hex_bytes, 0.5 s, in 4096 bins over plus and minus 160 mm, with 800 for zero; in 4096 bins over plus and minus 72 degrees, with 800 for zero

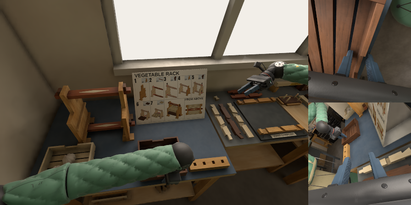R 484 499 569, -82 43 -37, -12 50 86, 40. L 60 689 209, -21 98 -3, 13 0 -99, 30. Camera 711, 2 72 69, 100 -2 0

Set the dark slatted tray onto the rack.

800800800800800800A387E78027C8800800800FFF
